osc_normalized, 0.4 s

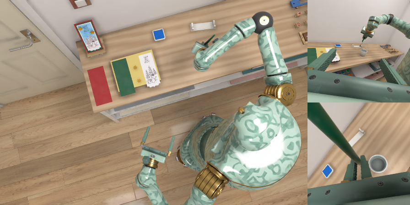R 475 -276 205, 28 -62 -73, -96 -25 -15, 11. L 356 216 273, 36 -93 -7, -93 -37 5, 110. Base. Camera 338 272 1471, 11 -12 -99, -76 -65 -1

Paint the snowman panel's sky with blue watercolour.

[-0.260, -0.088, -0.084, 0.000, 0.000, 0.000, 0.99, 0.000, 0.000, 0.000, 0.000, 0.000, 0.000, -1.00, 0.000, 0.000, 0.000]
